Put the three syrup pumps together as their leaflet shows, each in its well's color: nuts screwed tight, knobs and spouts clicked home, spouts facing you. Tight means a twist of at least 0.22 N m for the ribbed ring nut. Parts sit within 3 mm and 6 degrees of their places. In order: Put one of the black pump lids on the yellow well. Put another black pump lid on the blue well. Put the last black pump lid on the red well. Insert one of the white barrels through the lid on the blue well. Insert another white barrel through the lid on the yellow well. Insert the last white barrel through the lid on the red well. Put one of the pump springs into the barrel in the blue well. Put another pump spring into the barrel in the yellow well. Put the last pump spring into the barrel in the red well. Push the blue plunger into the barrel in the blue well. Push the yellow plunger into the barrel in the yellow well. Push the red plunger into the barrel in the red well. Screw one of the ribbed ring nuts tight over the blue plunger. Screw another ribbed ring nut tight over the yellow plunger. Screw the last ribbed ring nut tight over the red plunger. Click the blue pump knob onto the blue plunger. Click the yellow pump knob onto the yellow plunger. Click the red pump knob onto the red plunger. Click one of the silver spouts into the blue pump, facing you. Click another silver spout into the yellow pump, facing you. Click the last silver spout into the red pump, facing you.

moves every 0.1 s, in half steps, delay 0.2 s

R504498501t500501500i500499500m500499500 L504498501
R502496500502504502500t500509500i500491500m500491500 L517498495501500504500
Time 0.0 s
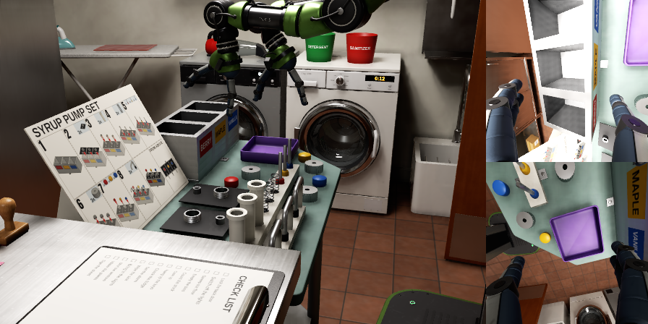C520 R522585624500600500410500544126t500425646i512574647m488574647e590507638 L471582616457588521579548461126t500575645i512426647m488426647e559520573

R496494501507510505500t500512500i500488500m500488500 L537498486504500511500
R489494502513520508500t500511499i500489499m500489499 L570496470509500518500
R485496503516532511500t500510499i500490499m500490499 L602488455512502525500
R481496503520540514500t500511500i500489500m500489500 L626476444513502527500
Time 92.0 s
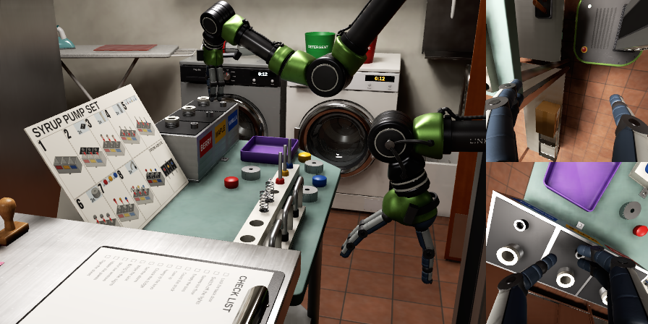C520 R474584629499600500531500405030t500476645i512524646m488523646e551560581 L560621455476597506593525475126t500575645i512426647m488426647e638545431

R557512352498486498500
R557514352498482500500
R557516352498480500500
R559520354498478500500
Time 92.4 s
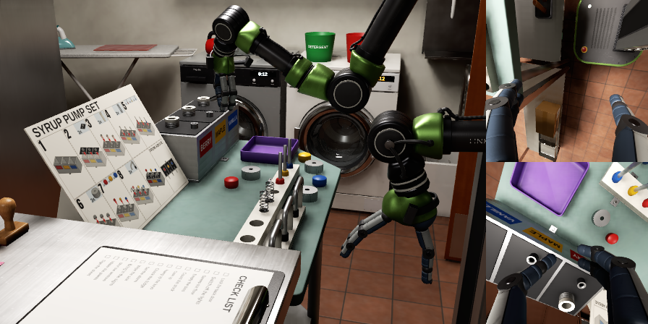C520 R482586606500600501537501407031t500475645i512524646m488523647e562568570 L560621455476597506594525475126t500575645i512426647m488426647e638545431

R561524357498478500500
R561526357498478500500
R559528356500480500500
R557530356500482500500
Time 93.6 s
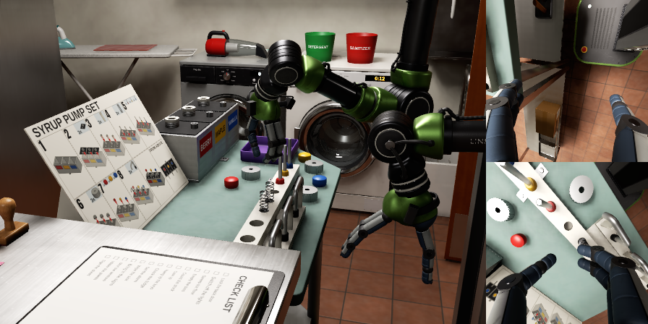C520 R508600540500600501561501421031t500475645i512524646m488523647e592575557 L560621455475597506593525475126t500575645i512426647m488426647e638545431

hold
hold
hold
hold
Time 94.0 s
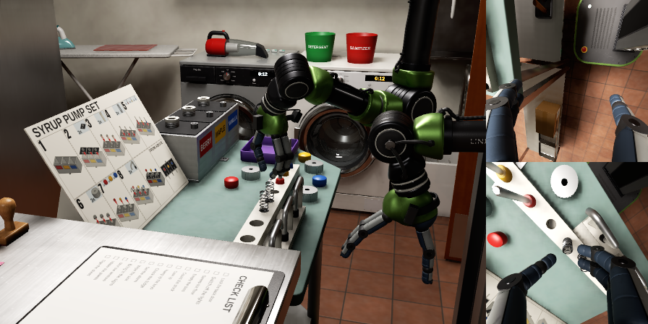C520 R511605533500600500562500422031t500475645i512524646m488523647e594575557 L560621455475597506593525475126t500575645i512426647m488426647e638545431

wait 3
R500500502
hold
hold
R497520504500498500500
R497538504
R497548504
R500546502t500504500i500497500m500496500
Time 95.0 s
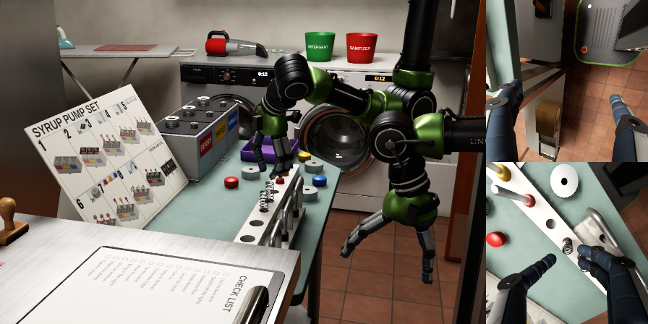C520 R510606533500600500562500422031t500475645i512524646m488523647e594575557 L560621455475597506593525475126t500575645i512426647m488426647e638545431

R500532502t500510500i500490500m500495500
R502520502t500507500m500495500
Rt500505500i500496500m500495500
R500504500t500503500i500497500m500495500
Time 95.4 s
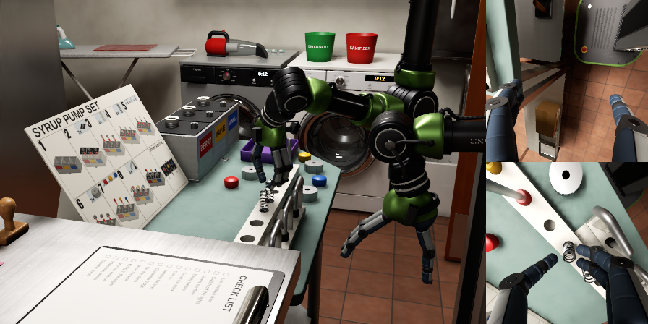C520 R510613533500600500563500422024t500479645i512521646m488521647e596575558 L560621455475597506593525475126t500575645i512426647m488426647e638545431

Rt500504499i500497499m500497499
R500500500t500517492i500487495m500487495
Rt500526485i500479490m500479490
Rt500524487i500481492
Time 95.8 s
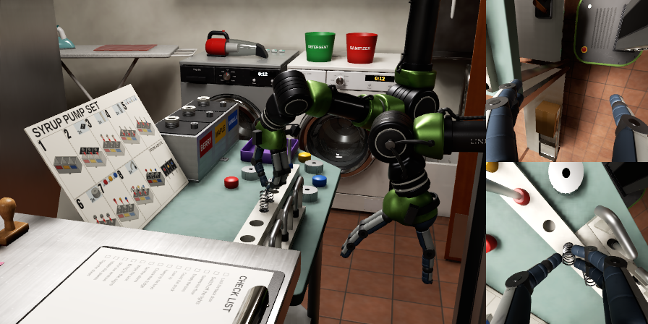C520 R510614533500600500563500422014t500484645i512515646m488516647e596575558 L560621455475597506593525475126t500575645i512426647m488426647e638545431

R500496500t500522489
R500478500t500522488i500481491m500478490
R500458502t500517492i500485494m500482493
R499442504m500483493
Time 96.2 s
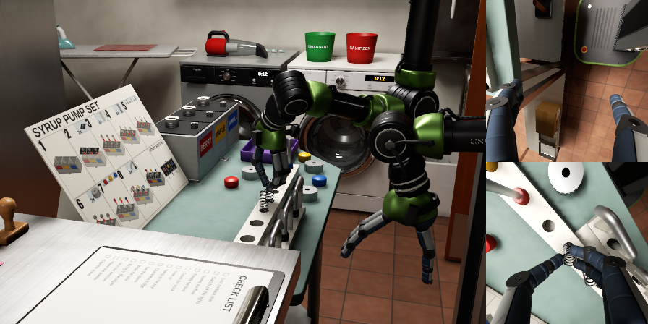C520 R510614533500600500563500422009t500488643i512512645m488515646e596575558 L560621455475597506593525475126t500575645i512426647m488426647e638545431

R497432508i500486494
R485430528500502500500
R470430553500504500500t500520490i500484493m500481491
R455432581500506500500t500517492i500486494m500483493
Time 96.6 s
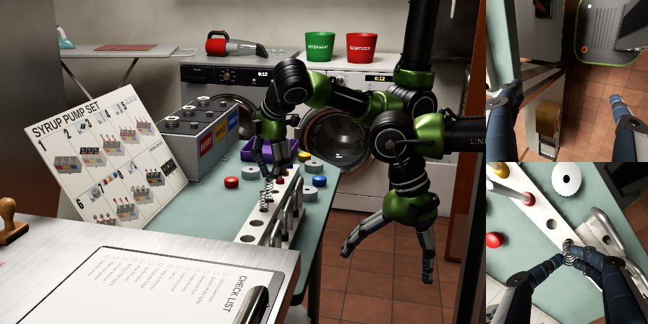C520 R510607533500600500563500422009t500488643i512512645m488515646e595575558 L560621455475597506593525475126t500575645i512426647m488426647e638545431

R443432599500508500500
R437436613502510500500
R432438618502510500500
R430442619502512500500t500518491i500485493m500482492
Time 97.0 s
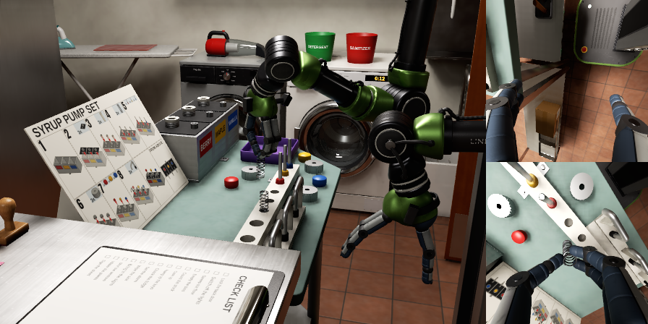C520 R504596543500600499561500421009t500488643i512512645m488515646e589575556 L560621455475597506593525475126t500575645i512426647m488426647e638545431

R429444621502514500500t500521490i500482493m500479491
R429446621502516500500t500523488i500480491m500477490
R429446621502518500500t500518491i500484493m500481492
R429450623502520500500t500518491
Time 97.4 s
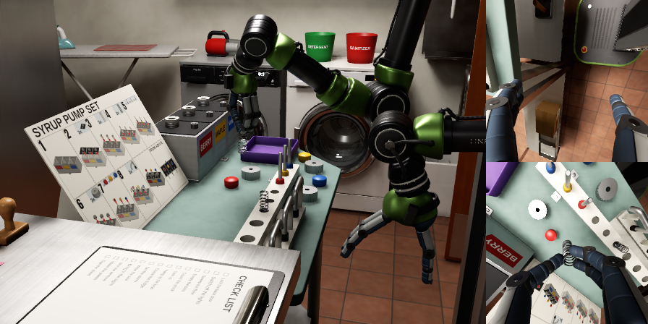C520 R493587561500600500556500417009t500488643i512512645m488515646e577573557 L560621455475597506593525475126t500575645i512426647m488426647e638545431

R428454625500520500500t500517492i500487494m500482492
R428460627500520500500
R428462627500518502500t500515494i500489495m500483493
R428466627502516502500t500517492i500487494m500481492
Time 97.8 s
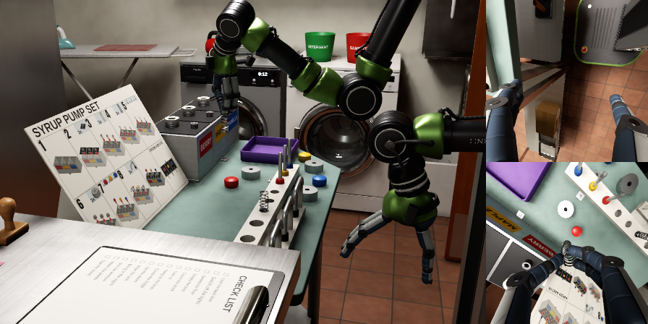C520 R482579580501600500547500412008t500488643i512511645m488515646e563569561 L560621455475597506593525475126t500575645i512426647m488426647e638545431

R430468630502512502500t500520490i500485493m500480491
R430472630502510500500m500479491
R432476630502510500500m500480491
R432482628502510500500t500519491
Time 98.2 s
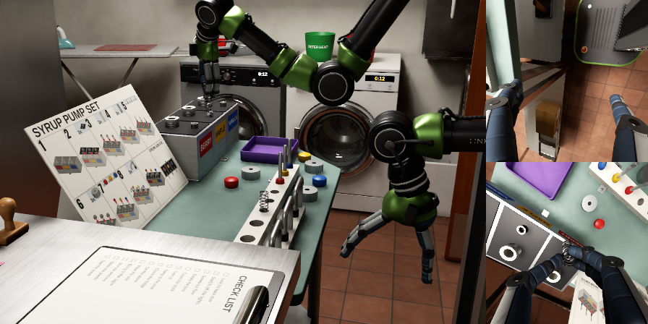C520 R470574600500600499539499408008t500488644i512511645m488515646e549562569 L560621455475597506593525475126t500575645i512426647m488426647e638545431

R435490622502510502500
R448502598
R463512570
R480514541502502502500
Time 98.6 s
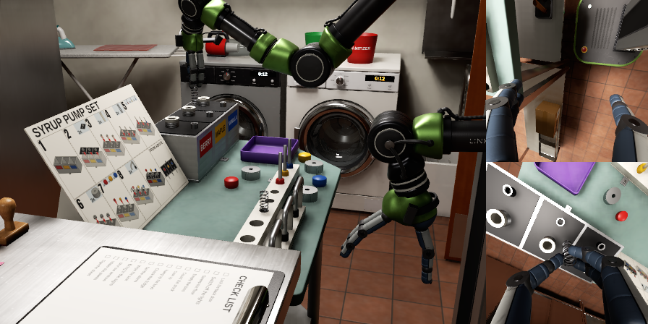C520 R459571620501600500534499406008t500488643i512511645m488515646e538552579 L560621455475597506593525475126t500575645i512426647m488426647e638545431

hold
Rt500513495i500490496m500484494
R500500500t500511496i500492497m500486494
hold
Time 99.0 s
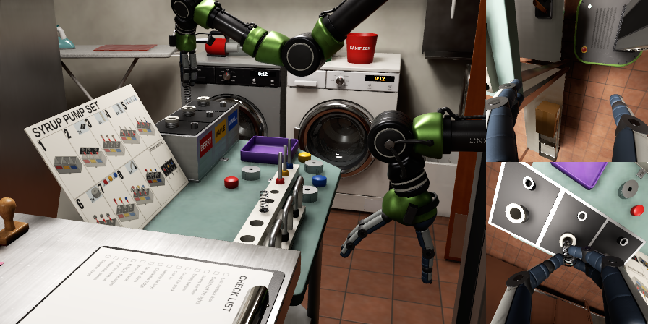C520 R454573629500600500532500405008t500488643i512511645m488515646e535547583 L560621455476597506593525475126t500575645i512426647m488426647e638545431

hold
hold
hold
R503496496t500511496i500493497m500487495
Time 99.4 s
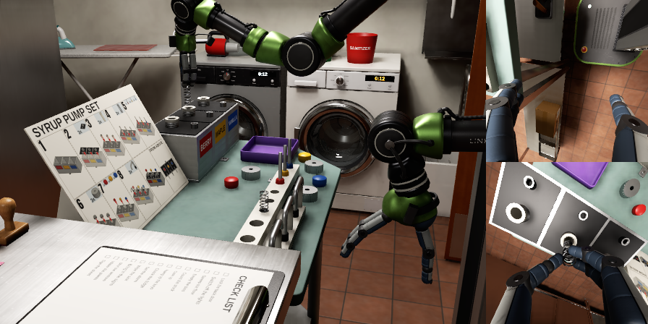C520 R453574629500600500532500405009t500487644i512511645m488515646e535547583 L560621455476597506593525475126t500575645i512426647m488426647e638545431

hold
Rm500488495
hold
Rt500511496i500494497
hold
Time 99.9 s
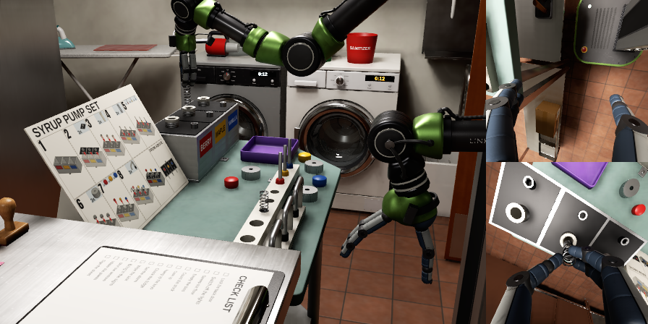C520 R454573629500600500532500405009t500487644i512511645m488515646e535547583 L560621455476597506593525475126t500575645i512426647m488426647e638545431

hold
R504506499
R507516497498500500500
R507526497
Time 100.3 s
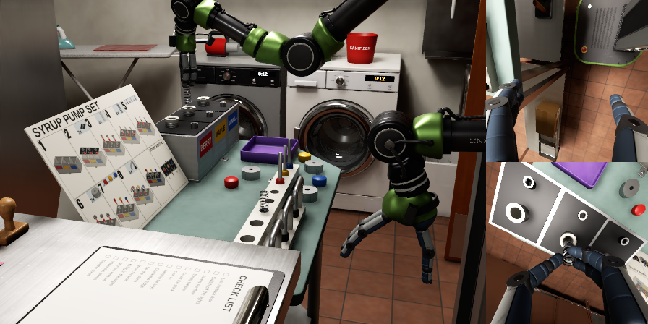C520 R454573629500600500532500405009t500487644i512511645m488515646e535547583 L560621455476597506593525475126t500575645i512426647m488426647e638545431

R505536497
R502552498
R502566498
R502568500
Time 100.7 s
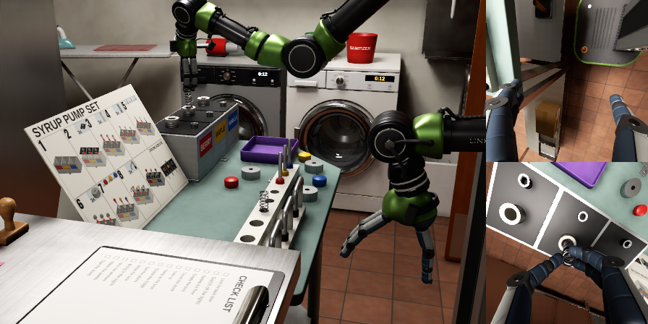C520 R454578629500600499532499405009t500487644i512511645m488515646e536548583 L560621455476597506593525475126t500575645i512426647m488426647e638545431

R502558498t500508497i500496499m500491497
R502536498t500503499i500498499m500497499
R502516498t500499500i500501500m500501500
Rt500498500i500502500m500502500
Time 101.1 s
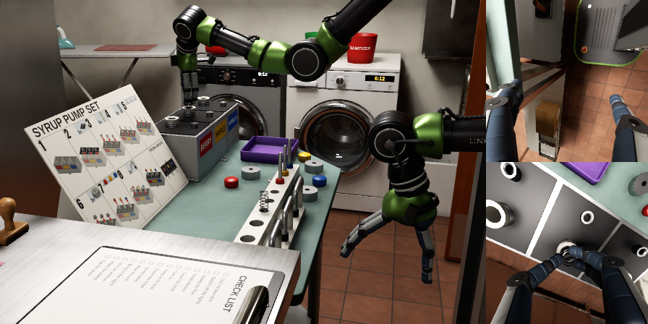C520 R454588629500600499532499405009t500487645i512511645m488515646e538550582 L560621455476597506593525475126t500575645i512426647m488426647e638545431

Rt500497500i500503500m500503500
Rt500496500i500504500m500504500
Rt500493500i500508500m500506500
Rt500493501i500507501
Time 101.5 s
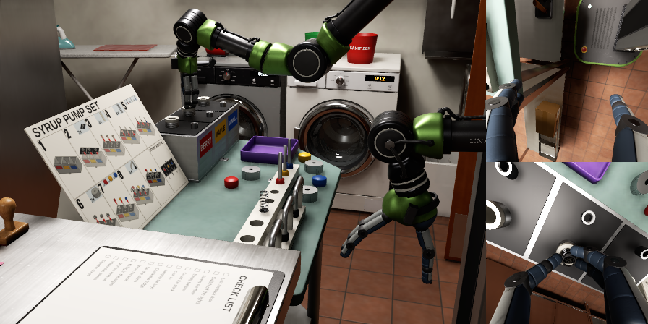C520 R454589629500600499532499405015t500484645i512514645m488518646e539551582 L560621455475597506593525475126t500575645i512426647m488426647e638545431

Rt500496500
R502496498t500499500m500499500
R503484494i500502501
R509474485
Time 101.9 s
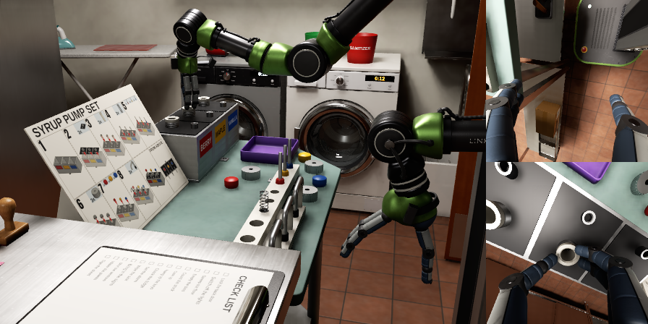C520 R454589629500600499532499405027t500477645i512520646m488524646e539551582 L560621455476597506593525475126t500575645i512426647m488426647e638545431

R522468457500496500500
R538470424500494500500
R552476392500492500500
R562482373500490500500t500498501i500502500m500502501
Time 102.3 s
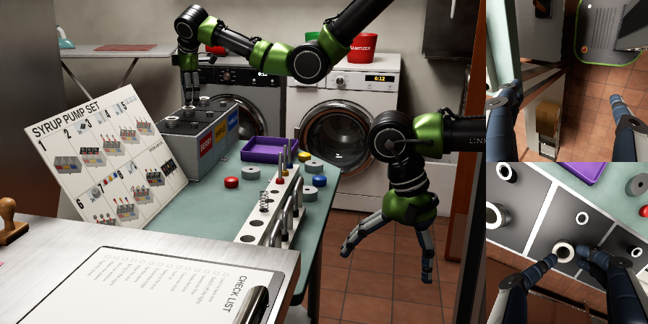C520 R456586626500600499533499406027t500477645i512522647m488522646e539552581 L560621455476597506593525475126t500575645i512426647m488426647e638545431

R566490362500488500500
R569498358500488500500m500501500
R569502358500486498500
R569506358500486498500
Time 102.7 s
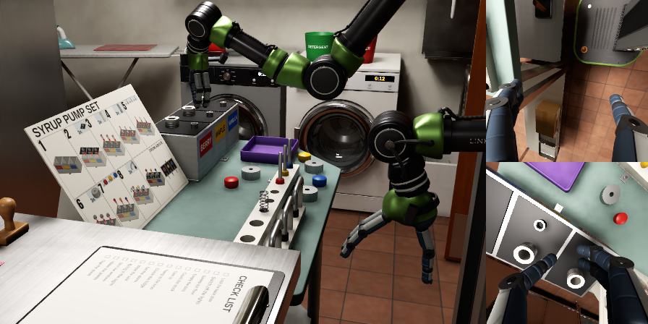C520 R465583606499600500538500408030t500476646i512523647m488523647e547560572 L560621455476597506593525475126t500575645i512426647m488426647e638545431

R569510358498484498500
R568514360498482500500
R568520360498480500500
R568526362498478500500
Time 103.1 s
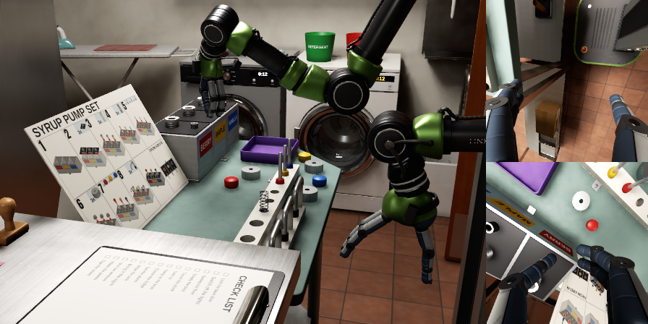C520 R475584584500600501545500411030t500476646i512524647m488523647e558567563 L560621455476597506594525475126t500575645i512426647m488426647e638545431

R568530362500476500500
R569534364500478500500
R569536364500480500500
R569538364498482498500
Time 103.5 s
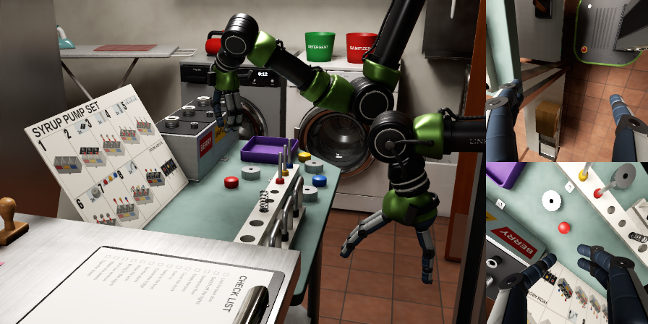C520 R485588563499600501555501417030t500475646i512524647m488523647e570571557 L560621455476597506593525475126t500575645i512426647m488426647e638545431

R567540366498484498500
R567542366498484500500
R567548368498486500500
R563550375498488500500
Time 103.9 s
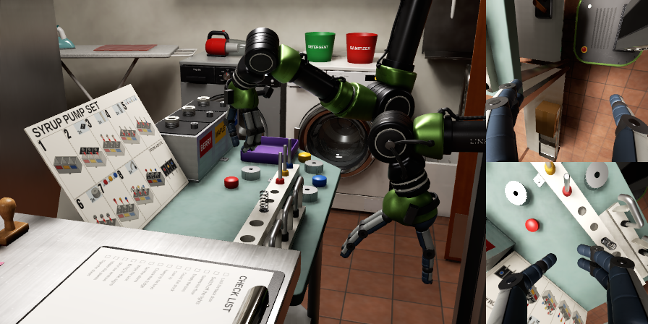C520 R496594542500600501563501423030t500475646i512524647m488523647e580574554 L560621455475597506593525475126t500575645i512426647m488426647e638545431

R553552400498490500500
R538548428
R522536459
hold
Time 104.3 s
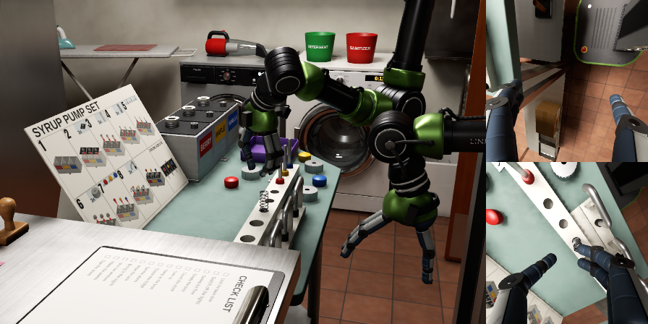C520 R505602523500600501568501427030t500475646i512524647m488523647e586575552 L560621455475597506593525475126t500575645i512426647m488426647e638545431

R505508493
hold
hold
hold
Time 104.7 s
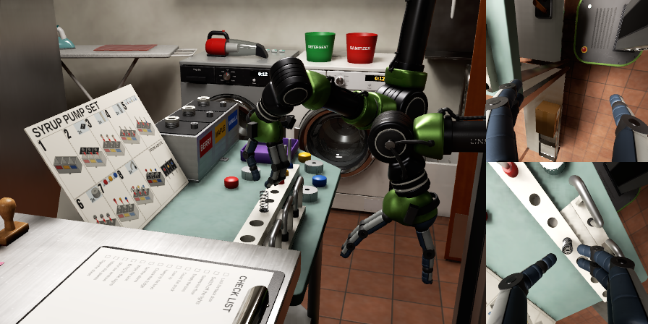C520 R507605519500600500569500427030t500475646i512524647m488523647e588575552 L560621455475597506593525475126t500575645i512426647m488426647e638545431

hold
hold
R499500504
hold
hold
R500500502
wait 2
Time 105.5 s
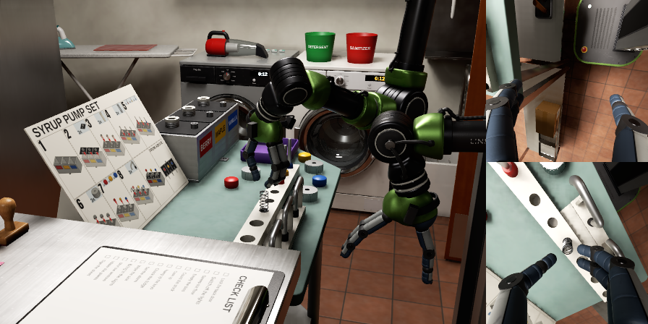C520 R507606520500600500569500427030t500475646i512524647m488523647e588575553 L560621455475597506593525475126t500575645i512426647m488426647e638545431

R498518502500498500500
R498536502
R498548502
R500548502t500505500i500495500m500496500
R500534500t500506500m500495500
R502520500t500506500i500495500m500495500
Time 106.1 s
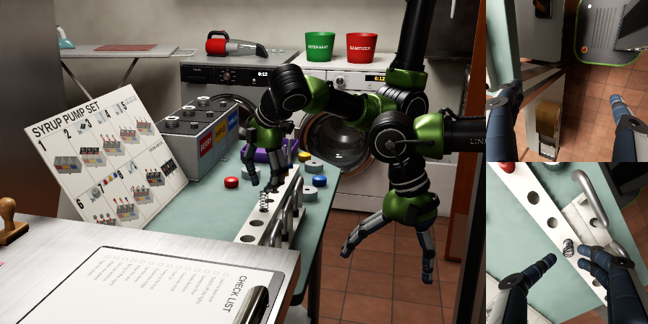C520 R506610520500600500569500428030t500475646i512524647m488523647e588575553 L560621455475597506593525475126t500575645i512426647m488426647e638545431

R502508500500500500500t500506500i500495500m500495500
Ri500495500m500495500
Rt500506498i500496499m500497499
Rt500515493i500489496m500489496
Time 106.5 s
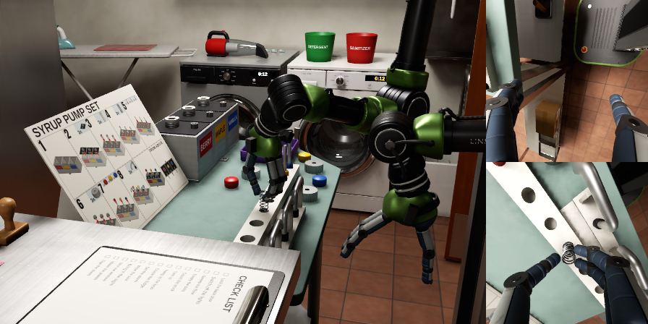C520 R506614520500600500569500428018t500482646i512518647m488518647e589575554 L560621455475597506593525475126t500575645i512426647m488426647e638545431

Rt500519491i500486494m500486494
Rt500516493m500487495
R500496502t500516492i500485494m500485494
R500478502t500516492
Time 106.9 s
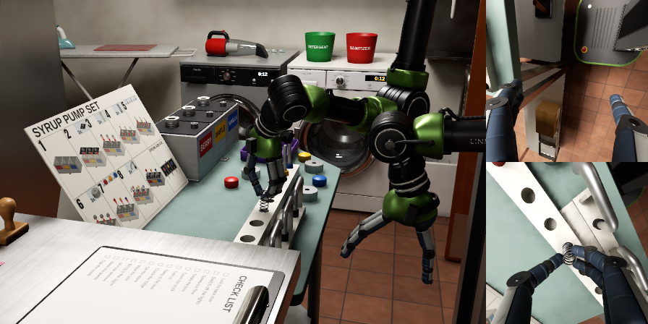C520 R507614520500600500569500428010t500488644i512515646m488515646e589575554 L560621455475597506593525475126t500575645i512426647m488426647e638545431

R500458502t500517492i500484494m500485494
R500440502i500484493m500485494
R495430507t500518492i500483493m500484494
R481428527500502500500m500485494
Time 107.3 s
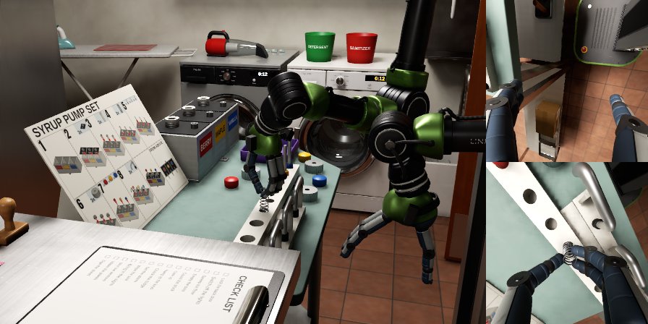C520 R506612520500600500569500428009t500488644i512515646m488514646e589575553 L560621455475597506593525475126t500575645i512426647m488426647e638545431

R462426550500506500500
R444426575500508500500t500516492i500484493m500486494
R430428593500510500500
R422430604500510500500t500515493i500485494m500487495
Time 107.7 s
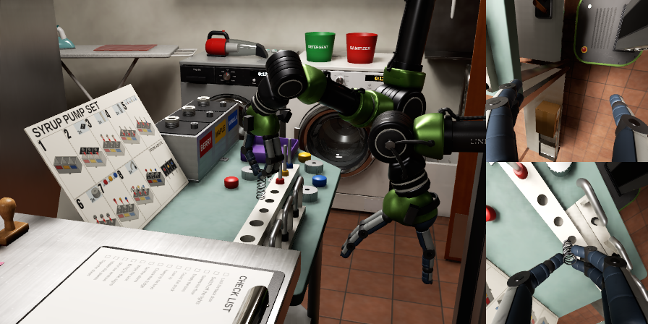C520 R504601523500600500569500427009t500488644i512515646m488514646e586574552 L560621455475597506593525475126t500575645i512426647m488426647e638545431

R419434609502512500500
R417436611502514500500
R417438611502516500500
R415440611500518500500
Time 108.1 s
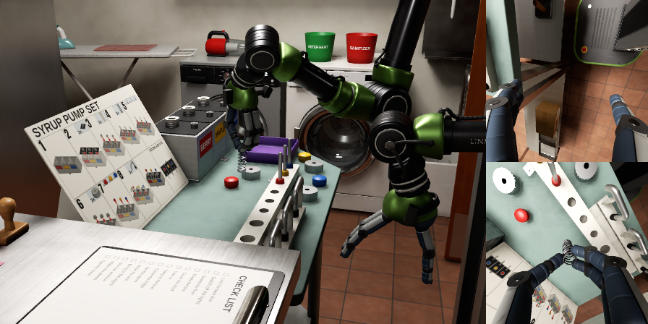C520 R493590537500600499565500424009t500488644i512515646m488514646e576573551 L560621455475597506593525475126t500575645i512426647m488426647e638545431

R414444613500520500500
R414450614502522500500
R414454616502522502500
R413460618502518502500
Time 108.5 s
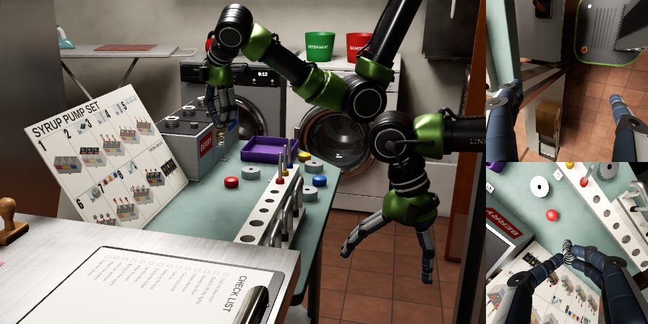C520 R479581554501600499557499418009t500488644i512515646m488514646e562568553 L560621455475597506593525475126t500575645i512426647m488426647e638545431

R413464620502516502500
R413468620502514500500
R415472621500512500500t500514494
R415478619500512502500
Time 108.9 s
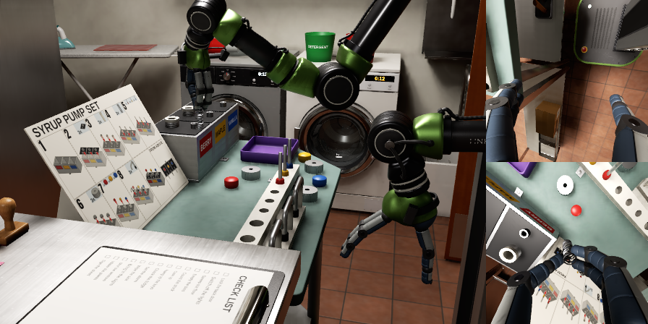C520 R465575572500600500548500412009t500488644i512515646m488514646e548561558 L560621455475597506593525475126t500575645i512426647m488426647e638545431

R420488614500510502500
R434500594502508502500
R453512567502506502500t500514494
R475512538t500513494i500486494
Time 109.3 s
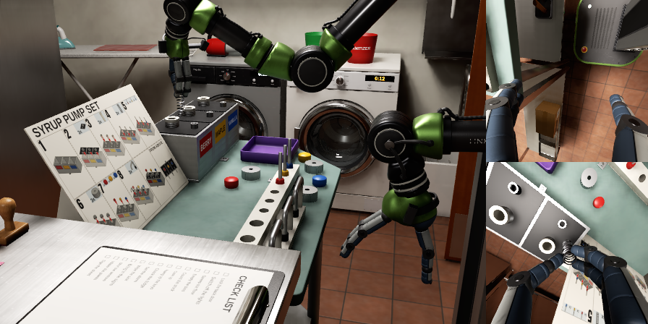C520 R451571591501600499543499409009t500488644i512515646m488514646e536552566 L560621455475597506593525475126t500575645i512426647m488426647e638545431

hold
R499502506
hold
R502500500
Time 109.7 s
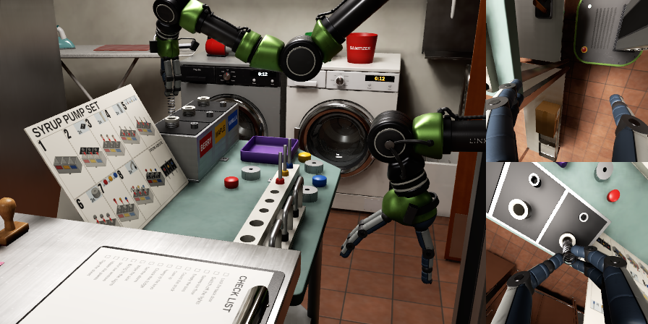C520 R445573599500600500540500408009t500488644i512514646m488513646e532548570 L560621455476597506593525475126t500575645i512426647m488426647e638545431

Rt500515494i500485494m500487494
R502500500
R502508498
R505516497
R505526497
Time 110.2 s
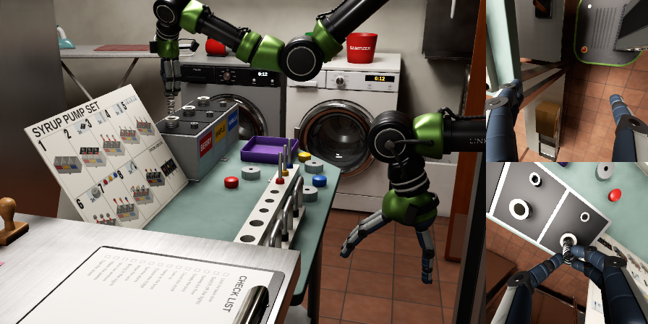C520 R445573600500600500540500408009t500487644i512514646m488513645e532548570 L560621455476597506593525475126t500575645i512426647m488426647e638545431

R504534499t500514494i500487494m500489495
R502552498
R502566500
R502568500
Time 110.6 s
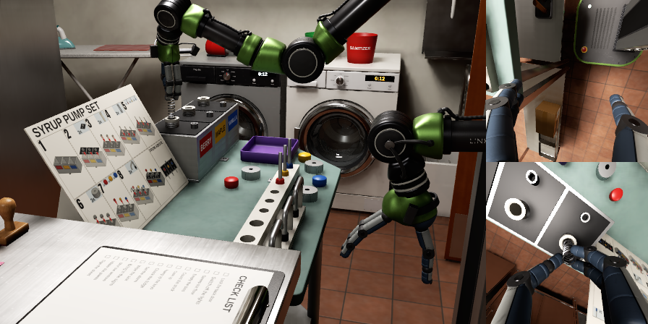C520 R445577599500600500540500408009t500487645i512514646m488513645e533549570 L560621455476597506593525475126t500575645i512426647m488426647e638545431

R502558500t500511495i500490496m500491496
Rt500504499i500496499m500497499
Rt500499500i500501500m500501500
Rt500498500i500502500m500502500
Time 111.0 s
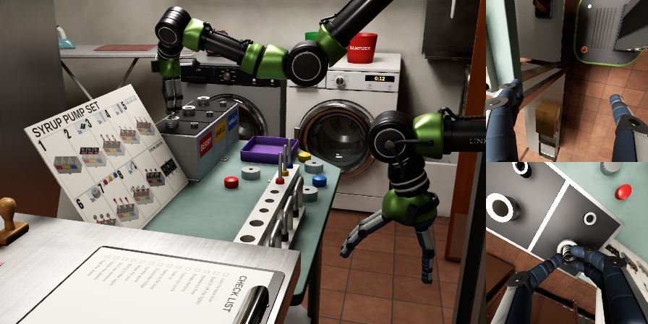C520 R445587599500600500540500408009t500487645i512514646m488513645e535551569 L560621455476597506593525475126t500575645i512426647m488426647e638545431

Rt500497500i500503500m500503500
Rt500496500i500504500m500504500
Rt500493500i500506500m500506500
Ri500504500
